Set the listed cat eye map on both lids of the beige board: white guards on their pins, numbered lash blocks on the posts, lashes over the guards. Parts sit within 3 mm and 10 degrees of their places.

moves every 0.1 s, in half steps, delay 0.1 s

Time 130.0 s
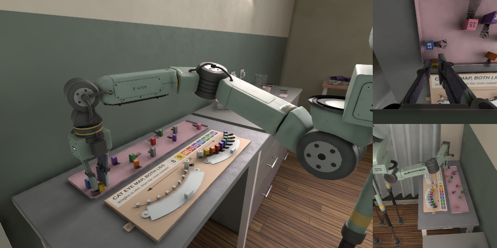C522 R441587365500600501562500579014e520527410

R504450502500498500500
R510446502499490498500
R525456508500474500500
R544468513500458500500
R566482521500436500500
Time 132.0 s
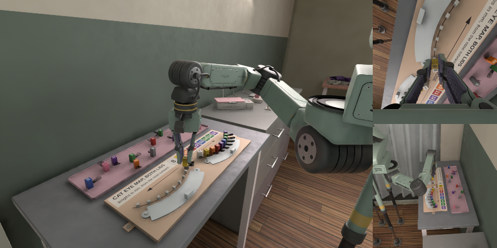C522 R501581384500600499402500519014e573533438

R500512500
hold
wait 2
R500504500500492500500
R500508500500486500500
R499512498
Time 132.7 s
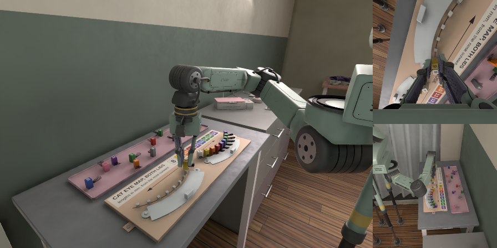C522 R501583384500600499401500515014e573535438

R500512500500496500500
R500512500
R500512500
R500512500
R500510500
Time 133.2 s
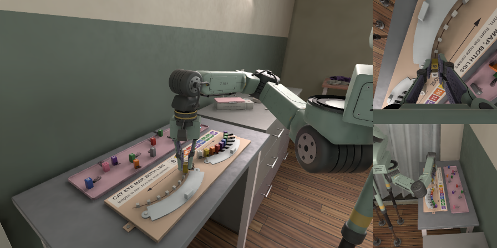C522 R501586384500600499401501512014e572536438

R500508500
hold
hold
R500502500500500500510
R500502500500500500509
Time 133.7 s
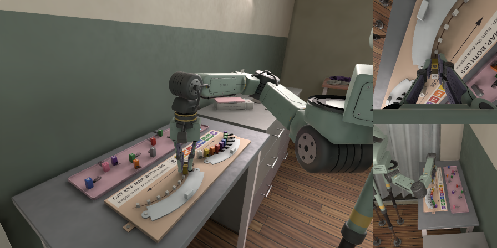C522 R501587384500600499401500512017e573537438

hold
hold
R500494500
R500484500
R497474500
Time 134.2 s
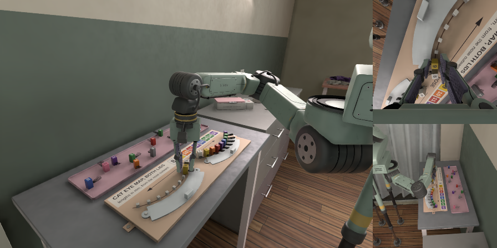C522 R501586384500600499401500512023e573536438

R493470501500504500500
R477472506500514500500
R455478511500526500500
R429488517502540499500
R400494523502556499500
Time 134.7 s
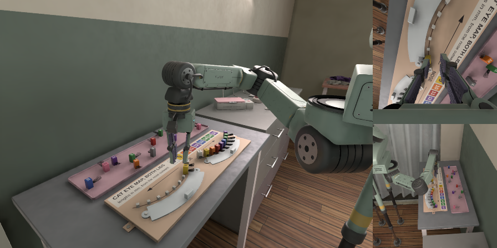C522 R493580386501600499404501529023e566531436

R382498527501568502500
R376500529501572502500
R391504528501564502500
R407506522501554502500
R433508516503540503500
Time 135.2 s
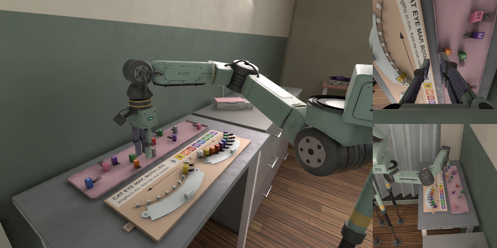C522 R465580392501600499434501575023e546527429

R459510510503524503500
R481512505500512503500
R493512504
hold
R500502500
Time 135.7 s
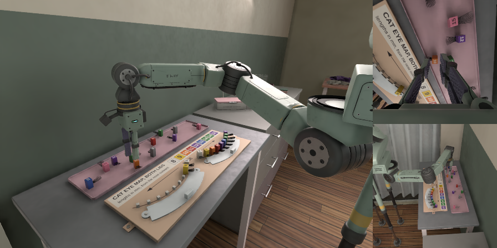C522 R459583394500600499444501583023e543528427

hold
hold
R499512498
R499524498
R500530497
R502524499
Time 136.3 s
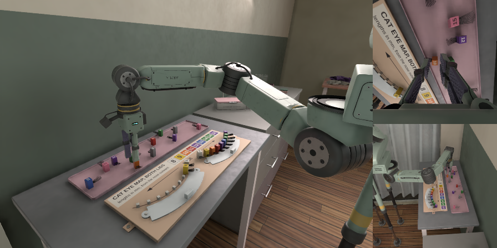C522 R459586393500600499444500583023e542530428

R500516500
R500512500
R500506500
hold
hold
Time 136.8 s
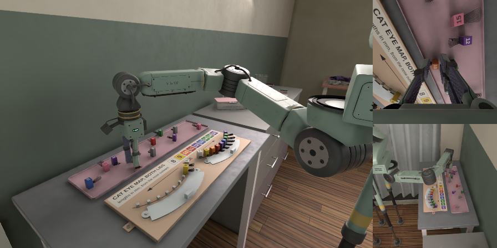C522 R459589393500600500444500583023e542531428

hold
R500500500500500500485
hold
hold
hold
hold
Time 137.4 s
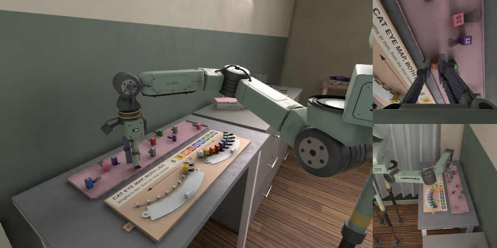C522 R459589394500600500444500583015e542531428

hold
hold
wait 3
R500490500
R500472500
R502454499
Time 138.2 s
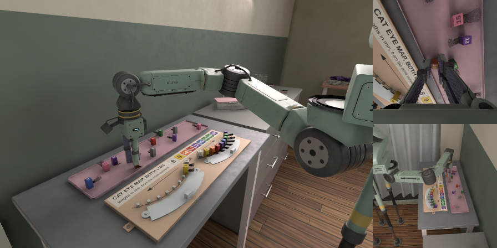C522 R459587393500600499444500583014e543530428

R506446498502496499500
R522450492502490499500
R543460483500480500500
R570474471500468500500
R595488461500456500500
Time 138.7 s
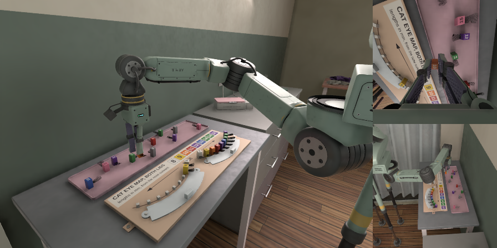C522 R467576390499600500433499574014e548524429

R610498454499450498500
R617500450499448498500
R607506456499452498500
R592514463500458497500
R564522473499470496500
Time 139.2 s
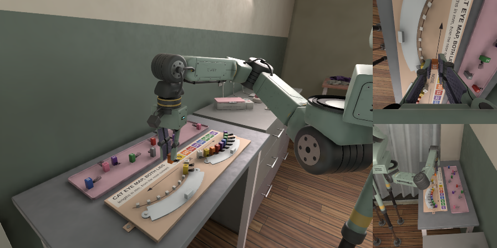C522 R494576379499600501409498540014e565526435

R537528482497482497500
R519530492499492498500
R507526496
R502518499
hold
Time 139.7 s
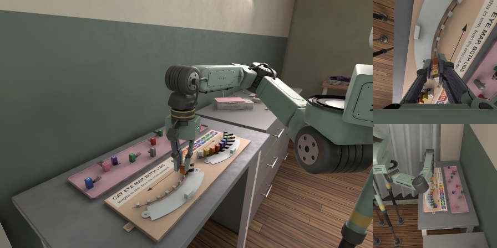C522 R499583377500600500406500533014e567530436

hold
hold
R500502500
R501506502
R501510502e500512503
R500510500
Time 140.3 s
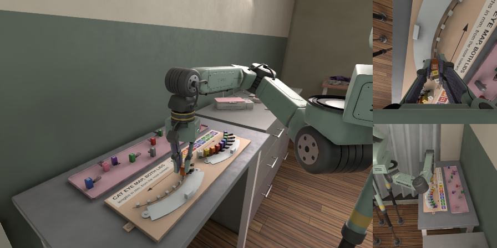C522 R499584377500600500406500533014e567531436

R502512499
R502512499
R500512500
R500510500
R500508500
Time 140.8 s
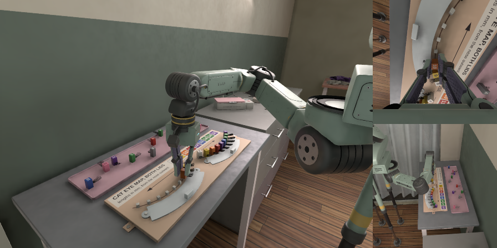C522 R499587377500600500406500533014e567533437

R500506500
hold
hold
R500502500500500500510
R500502500500500500509
hold
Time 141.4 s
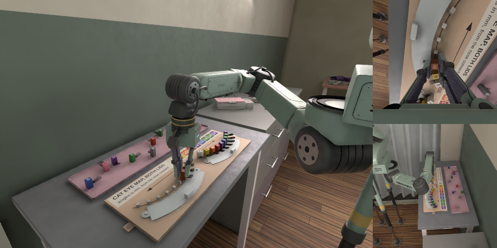C522 R499588377500600500406500533020e567533437

hold
R500494500
R500482500
R498474501
R498470504500504500500
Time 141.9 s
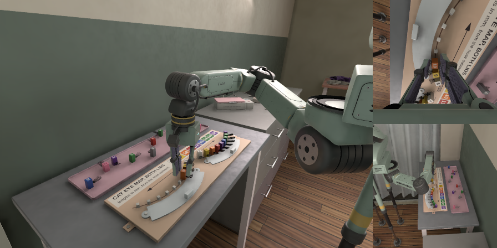C522 R499585377500600500406500533023e567532437

R495470509500518500500
R491476520500536500500
R481484534500558500500
R476494546500578500500
R472498554500590500500
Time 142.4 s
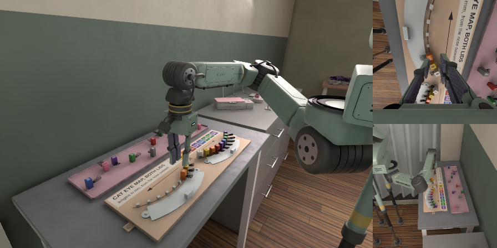C522 R496580384500600500425500566023e569526435

R473500556500594500500
R472500557500598500500
R472500554501594502500e501504502
R472500557501596502500e495512504
R470502555500594500500e496500501
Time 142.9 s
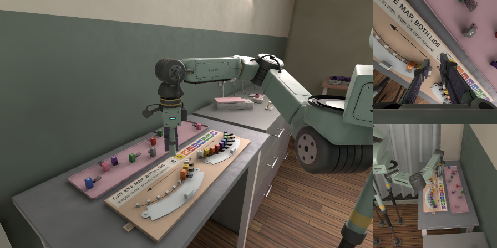C522 R489580398500600500500500600023e571524435

R472500557500596500500e496482493
R470498555501596502500e492502499
R472500554501596502500e490514503
R472500554500596500500e486502499
R473500556502594499500e486486493
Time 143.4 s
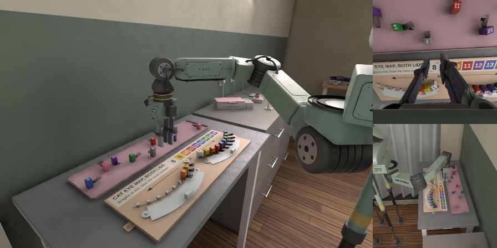C522 R481580412500600499575500566023e569523434

R472500557503596500500e484486493
R470500555501596502500e480510501
R472500557501598502500e480514501
R472500557500596500500e479504497
R472500557502596499500e475494492
